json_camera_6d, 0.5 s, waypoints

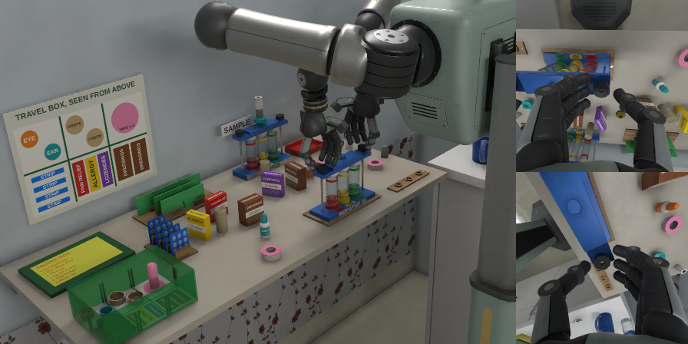R 285 -84 1755, 3 88 48, -42 -42 80, 34, tips 0 -26 145, 23 25 146, 0 25 147, -23 25 146. L 160 -27 1656, 12 88 46, -77 38 -52, 35, tips 0 27 145, 23 -25 147, 0 -26 147, -23 -25 147. Base. Camera 1759, -6 -90 -42
{"right": {"position": [0.285, -0.084, 1.755], "rotation": [-0.906, 0.228, -0.356, -0.422, -0.424, 0.802], "gripper": 0.034, "thumb": [0.000, -0.026, 0.145], "index": [0.023, 0.025, 0.146], "middle": [0.000, 0.025, 0.147], "ring": [-0.023, 0.025, 0.146]}, "left": {"position": [0.160, -0.027, 1.656], "rotation": [0.628, 0.295, -0.720, -0.769, 0.377, -0.516], "gripper": 0.035, "thumb": [0.000, 0.027, 0.145], "index": [0.023, -0.025, 0.147], "middle": [0.000, -0.026, 0.147], "ring": [-0.023, -0.025, 0.147]}, "base": [0.000, 0.000, 0.000]}

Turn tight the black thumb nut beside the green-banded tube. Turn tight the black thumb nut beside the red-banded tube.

{"right": {"position": [0.286, -0.079, 1.758], "rotation": [-0.862, 0.262, -0.434, -0.506, -0.399, 0.764], "gripper": 0.034, "thumb": [0.000, -0.026, 0.145], "index": [0.023, 0.024, 0.147], "middle": [0.000, 0.025, 0.147], "ring": [-0.023, 0.024, 0.147]}, "left": {"position": [0.160, -0.022, 1.658], "rotation": [0.699, 0.263, -0.665, -0.706, 0.404, -0.582], "gripper": 0.035, "thumb": [0.000, 0.027, 0.145], "index": [0.023, -0.025, 0.146], "middle": [0.000, -0.026, 0.147], "ring": [-0.023, -0.024, 0.147]}, "base": [0.000, 0.000, 0.000]}
